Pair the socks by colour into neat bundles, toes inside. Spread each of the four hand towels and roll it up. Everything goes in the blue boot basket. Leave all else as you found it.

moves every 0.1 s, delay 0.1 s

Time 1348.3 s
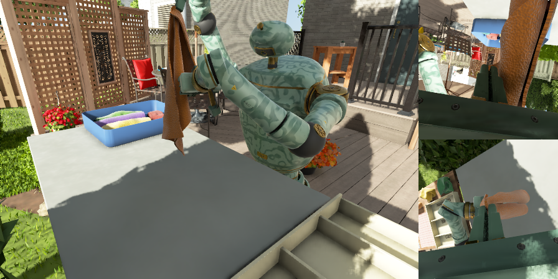C523 R480483439477583449453536580004e495487520 L486540437469545584406498466003e563557388

R498500501493513489500 L506492491496498502500
R499500501493513490500 L506492491496497501500
R499501501493512490500 L506492490496497501500
R497501502494512489500 L505490489495497501500
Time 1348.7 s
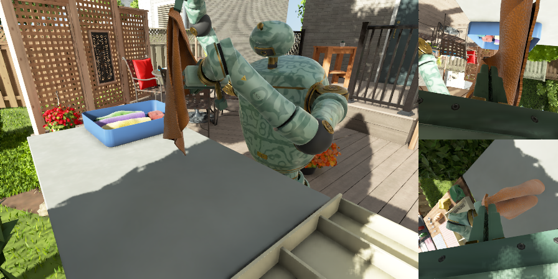C523 R479483439480581445476551583004e491489523 L488537433464549580407494463003e566554386

R495501502495511488500 L505488488493496501500
R495500502495511489500 L505488488492495501500
R496500502495511489500 L504488488492495502500
R495501502494511489500e488508503 L504488487492495502500
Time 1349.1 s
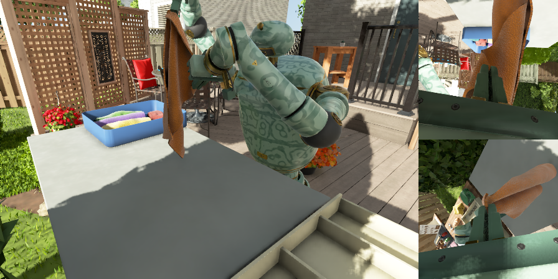C523 R477484440484579441500560580004e487491525 L490532427459556572410488458003e569548384

R494501502494511489500e487509503 L504488487492495501500
R494501502495511489500 L504487487493495501500
R496501502495511489500 L505486488493495502500
R496501502495511489500 L506487487492495502500
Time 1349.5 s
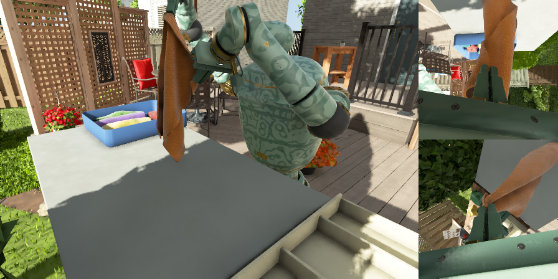C523 R474485440487577437524564573004e482494526 L492527421453563562414481453003e572541383

R494501502495510489500 L505487487491495501500
R493502502495505488500 L503484487490494500500
R492503502495501487500 L502480487488493500500
R491503502495499487500 L501479488486492500500
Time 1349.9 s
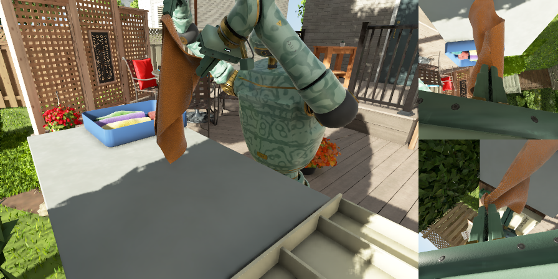C523 R471486441494574433543563565004e477498528 L493521415447570548418473449003e574532384

R491504502495498486500 L501479487486492500500
R492504502494498486500 L501478487486492500500
R492503502494498487500 L501479487486492500500
R492502503495498487500 L502478488486492500500
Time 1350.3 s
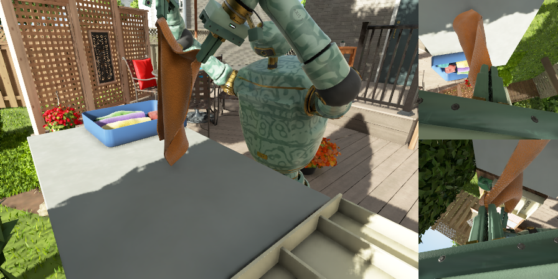C523 R467487442510567427554558561004e471505530 L493512409444578526424462447003e574521388

R491503502495498488500 L501478487486492500500
R489504498495500494500 L496482487487492501500
R486504494495501500500 L491486487488493502500
R486504492495502503500 L490487487488493503500
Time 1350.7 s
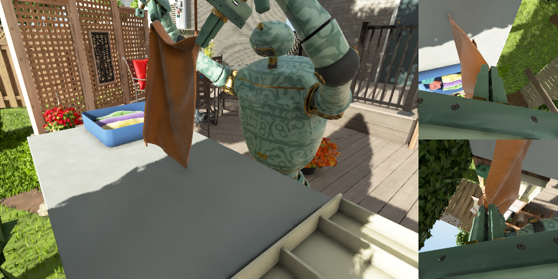C523 R462489441520560422560555558004e467510530 L492504403442581503430452447003e572512394

R485504493495503504500 L490487487488493503500
R485504493494503504500 L489487487487493503500
R486504493494503504500 L489487488488493503500
R485504493495503504500 L489487488488493503500
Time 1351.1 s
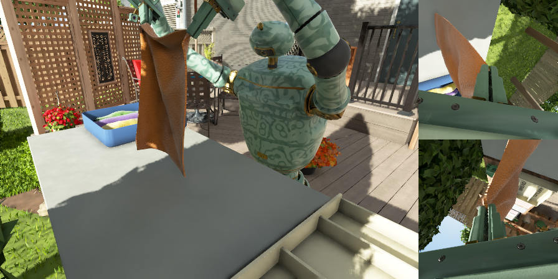C523 R456491438514554417559563551004e464514530 L487498397440578482437440451003e569509398

R486503493495502504500 L490487488488494503500
R492502496 L494491493493496502500
hold
hold
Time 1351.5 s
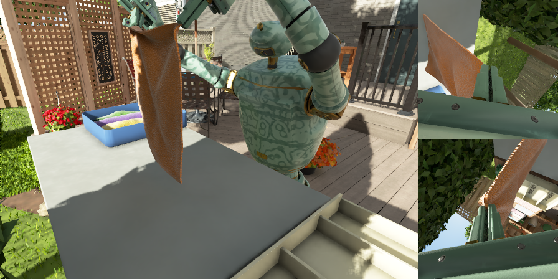C523 R451493435510550414557568546004e463517530 L484494393440573468442432454003e566507402

hold
hold
hold
hold
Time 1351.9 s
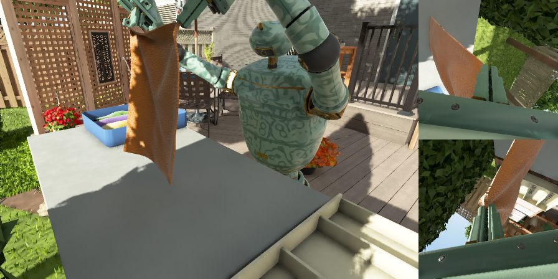C523 R451493435510550414557568546004e463517530 L484494393439573468443432454003e566507401

L500500501
hold
hold
hold
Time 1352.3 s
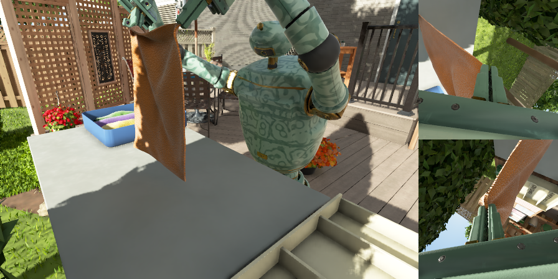C523 R451493435510550414557568546004e463516530 L483495393439573468443432454003e566508401

hold
hold
hold
hold
